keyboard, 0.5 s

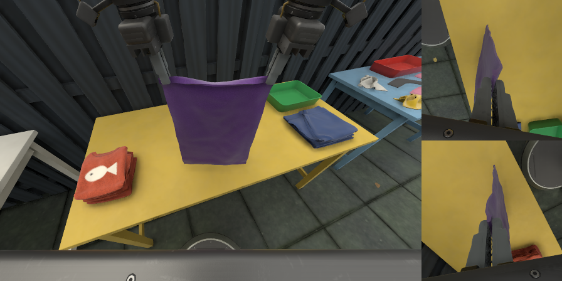R 149 166 344, -10 99 8, -2 8 -100, 4. L -112 164 343, 10 99 9, 2 -9 100, 4. Base. Camera 1419, 0 76 65, 100 0 0

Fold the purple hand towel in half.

R> x4 L> x4
